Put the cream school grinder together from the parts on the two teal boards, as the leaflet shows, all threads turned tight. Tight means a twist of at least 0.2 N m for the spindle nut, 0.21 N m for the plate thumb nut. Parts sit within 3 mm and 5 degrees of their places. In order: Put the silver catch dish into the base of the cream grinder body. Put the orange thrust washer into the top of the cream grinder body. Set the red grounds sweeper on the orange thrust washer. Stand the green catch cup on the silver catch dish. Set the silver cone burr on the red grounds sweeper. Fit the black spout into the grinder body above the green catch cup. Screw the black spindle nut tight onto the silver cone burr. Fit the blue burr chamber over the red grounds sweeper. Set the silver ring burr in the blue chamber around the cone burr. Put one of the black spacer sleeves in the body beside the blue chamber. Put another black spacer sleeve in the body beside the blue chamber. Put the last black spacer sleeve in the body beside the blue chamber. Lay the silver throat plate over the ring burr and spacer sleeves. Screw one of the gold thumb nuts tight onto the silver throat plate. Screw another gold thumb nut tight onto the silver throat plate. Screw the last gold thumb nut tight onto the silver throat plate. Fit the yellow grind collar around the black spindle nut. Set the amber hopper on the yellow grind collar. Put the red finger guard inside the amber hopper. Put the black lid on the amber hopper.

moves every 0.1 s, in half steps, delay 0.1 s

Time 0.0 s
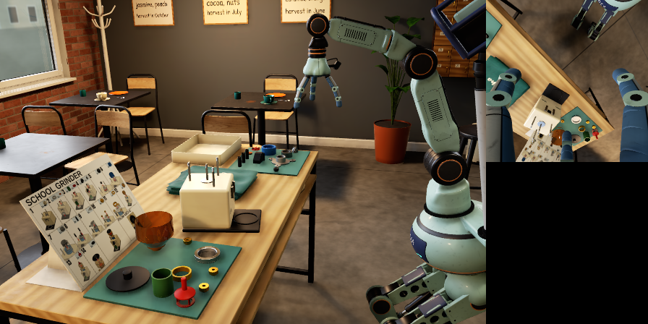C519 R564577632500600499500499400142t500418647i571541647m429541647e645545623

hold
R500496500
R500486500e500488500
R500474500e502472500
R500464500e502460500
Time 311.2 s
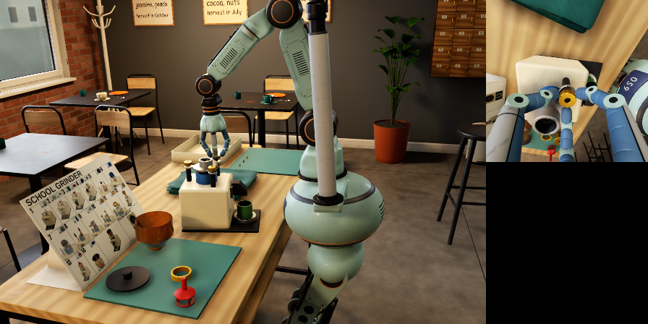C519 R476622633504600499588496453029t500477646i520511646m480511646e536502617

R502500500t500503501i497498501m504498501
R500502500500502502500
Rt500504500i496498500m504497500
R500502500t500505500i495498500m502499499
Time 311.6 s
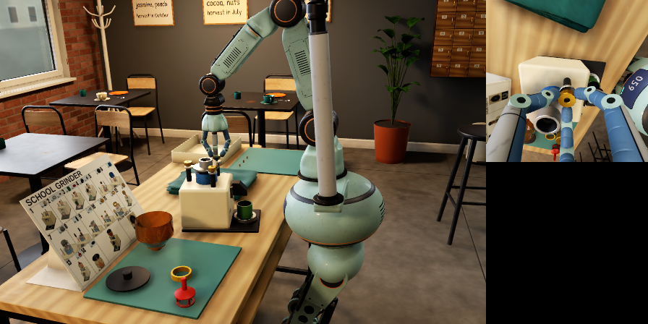C519 R476622634500600499587499451025t500480647i518510647m482510648e539502617

Rt500504498i494497497m507496496
Rt500507496i489494494m512493494
Rt500508495i488493493m513492493
R500500500500526500500t500508496i489494494m513493494
R500500500500574502500
R500500500500606502500t500508497
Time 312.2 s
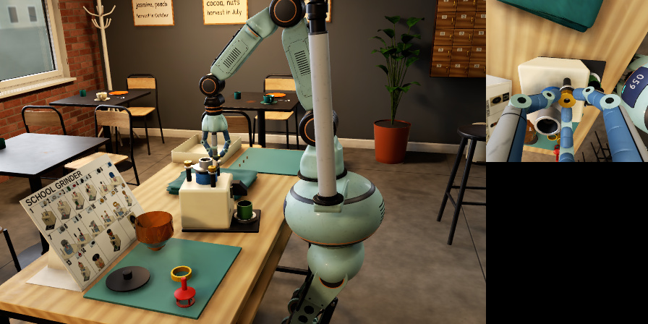C519 R476623634500600499583499444022t500481646i517509646m483509646e539502617

R500500500500616500500i487495494
R500500500500618500500t500510496i485494493m514492493
R500500500500620500500t500511495i484493492m515491492
R500500500500618500500t500512495i483493492m516490492
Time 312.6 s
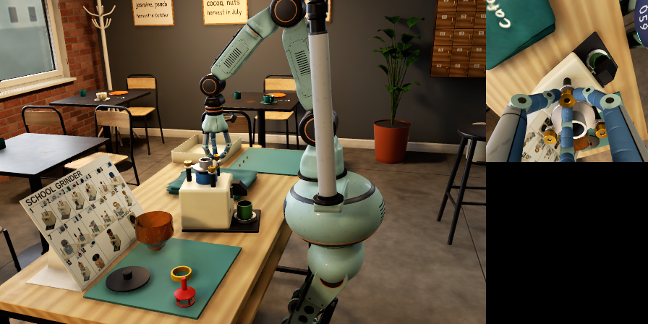C519 R476623634499600500513500401022t500481646i517509646m484510646e539501617

R500500500500616500500
R500500500500618500500
R500500500500618500500
R498500500500616500500
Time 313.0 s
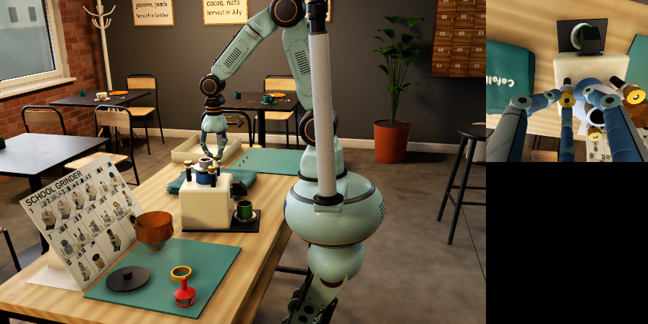C519 R476623634500600501423500436021t500482646i517509646m484509647e539501617

R498500500500618500500
R500500500498616500500
R500500500500618500500
R498500500500618500500
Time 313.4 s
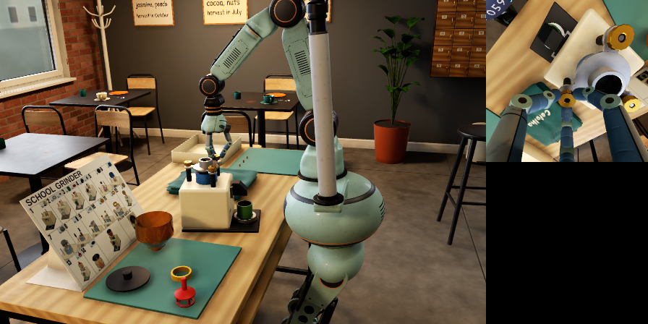C519 R476623634501600500400501508021t500482646i517509646m484509647e539502617

R498500500500620500500
R500500500500616500500
R500500500500616500500
R498500500500618500500
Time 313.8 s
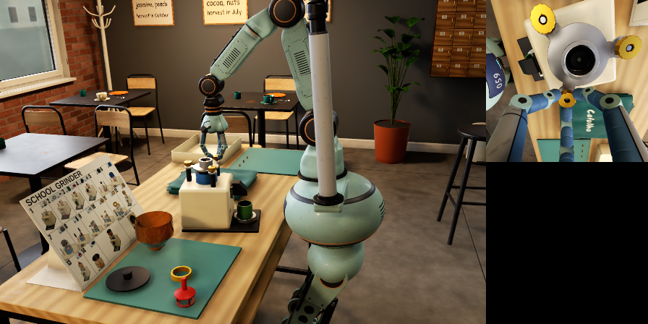C519 R476623634501600500453501588021t500481646i517509646m484509647e538502617

R498500500500618500500
R500500500500618500500
R500500500502618500500
R500500500502618500500
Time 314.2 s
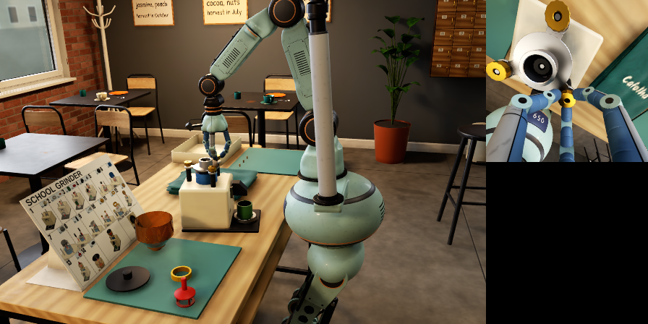C519 R476623634501600499529501596021t500482646i517509646m483509647e538502617

R500500500500618502500
R500500500500618502500
R500500500500618500500
R500500500500590500500t500506497i491497496m509495496
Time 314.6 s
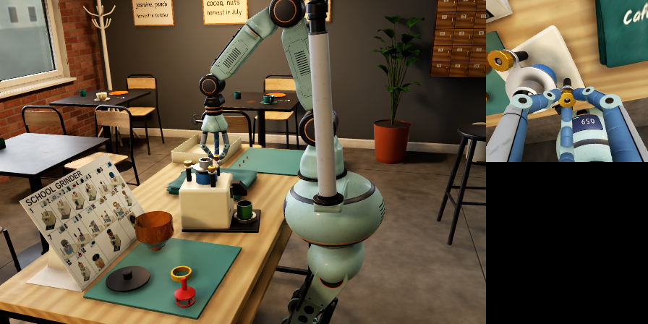C519 R476623634500600499596500527021t500482646i517509646m484509647e539502617

R500500500500544500500t500501500i499500500m500499500
R500500500500512500500t500498500i502501500m498501500
Rt500496500i503502500m496502500
hold
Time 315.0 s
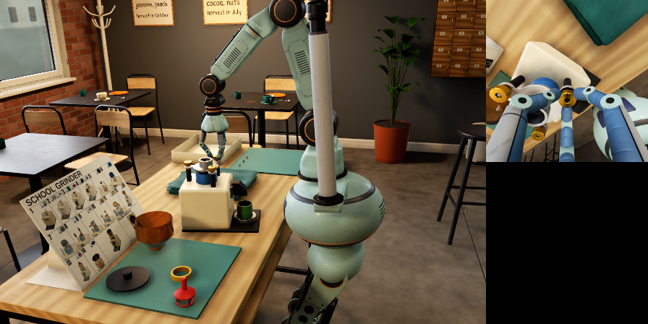C519 R476623634500600499600500496024t500480647i518510647m482510647e539502617

hold
hold
Rt500499500
R500498500500472500500i500501500
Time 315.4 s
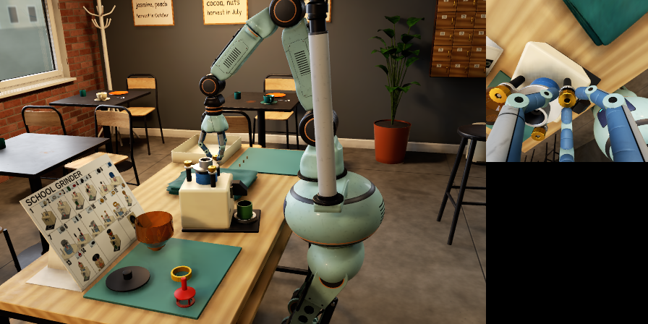C519 R476623634500600499600500496030t500477646i520511647m479511647e539502617

R500496500500426500500
R500494500500394500500
R500496500500384500500
R500500500500382500500
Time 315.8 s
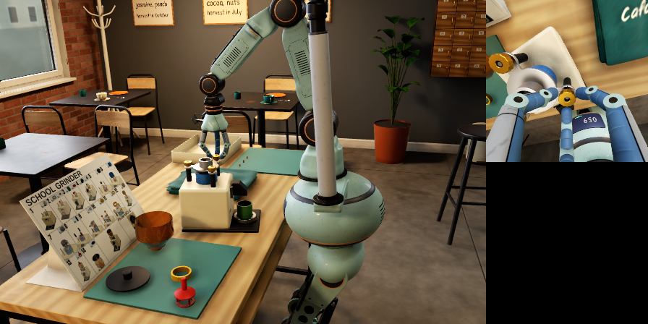C519 R476622634500600499579500561031t500476646i520512647m479512647e539501617

R500502500500380500500
R500500500500384500500
R500500500500384500500
R500500500500384500500
